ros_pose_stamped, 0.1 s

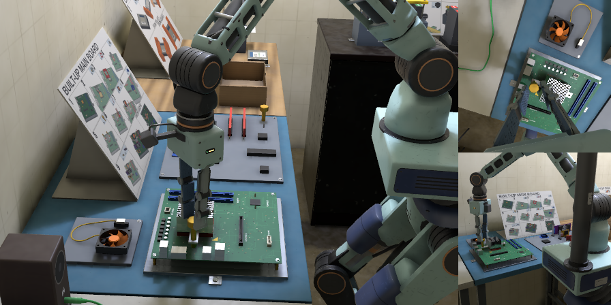R 474 303 100, 1 0 -100, 65 -76 0, 32. Base. Camera 344 1208 727, 7 -88 -48, -100 -9 3
pose: {position: {x: 0.4738, y: 0.3034, z: 0.0998}, orientation: {x: 0.938, y: 0.347, z: 0.003, w: 0.001}}
gripper: {position: 0.0315}
base: {forward: 0.0000, left: 0.0000, turn_left: 0.000}

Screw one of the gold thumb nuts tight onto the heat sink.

pose: {position: {x: 0.4739, y: 0.3034, z: 0.0997}, orientation: {x: 0.938, y: 0.347, z: 0.003, w: 0.001}}
gripper: {position: 0.0185}
